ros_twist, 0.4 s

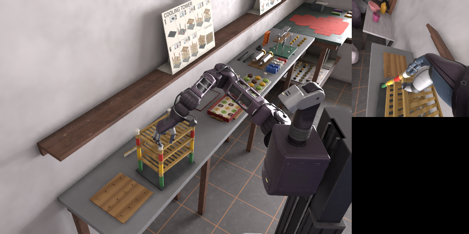R 503 -108 273, 0 0 -100, 96 28 0, 30, tips 12 18 105, 20 61 105, 5 60 105, -8 34 55, -18 33 50. Base. Camera 431 783 1090, 3 -79 -61, -100 -4 1

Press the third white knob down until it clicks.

twist: {linear: {x: -0.004, y: -0.005, z: -0.024}, angular: {x: 0.00, y: 0.00, z: 0.00}}
gripper: {position: 0.030}
thumb: {thumb_x: 0.000, thumb_y: 0.000, thumb_z: 0.000}
index: {index_x: 0.000, index_y: 0.000, index_z: 0.000}
middle: {middle_x: 0.000, middle_y: 0.000, middle_z: 0.000}
ring: {ring_x: 0.000, ring_y: 0.000, ring_z: 0.000}
little: {little_x: 0.000, little_y: 0.000, little_z: 0.000}
cmd_vel: {linear: {x: 0.000, y: 0.000}, angular: {z: 0.000}}
